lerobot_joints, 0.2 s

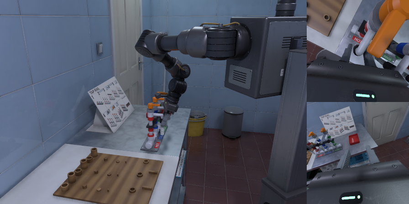R joints 80 54 -124 105 20 -7 -104, 605 -216 293, 66 67 -34, 71 -70 0, 48. L joints 89 24 -130 110 -72 -22 72, 445 306 155, 10 35 -93, 96 -29 0, 34. Torso joints 931. Camera -646 788 682, 88 -35 -33, -37 -93 -1
{"right_j1.pos": 80.5, "right_j2.pos": 53.9, "right_j3.pos": -123.6, "right_j4.pos": 105.1, "right_j5.pos": 20.1, "right_j6.pos": -7.1, "right_j7.pos": -104.0, "right_grip.pos": 43, "left_j1.pos": 88.6, "left_j2.pos": 23.6, "left_j3.pos": -130.3, "left_j4.pos": 110.2, "left_j5.pos": -72.1, "left_j6.pos": -22.1, "left_j7.pos": 71.7, "left_grip.pos": 31, "t1.pos": 931.0}

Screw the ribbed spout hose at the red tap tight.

{"right_j1.pos": 80.5, "right_j2.pos": 53.9, "right_j3.pos": -123.6, "right_j4.pos": 105.2, "right_j5.pos": 20.1, "right_j6.pos": -7.3, "right_j7.pos": -104.0, "right_grip.pos": 43, "left_j1.pos": 88.0, "left_j2.pos": 29.0, "left_j3.pos": -131.1, "left_j4.pos": 117.8, "left_j5.pos": -67.2, "left_j6.pos": -36.3, "left_j7.pos": 42.9, "left_grip.pos": 31, "t1.pos": 931.0}
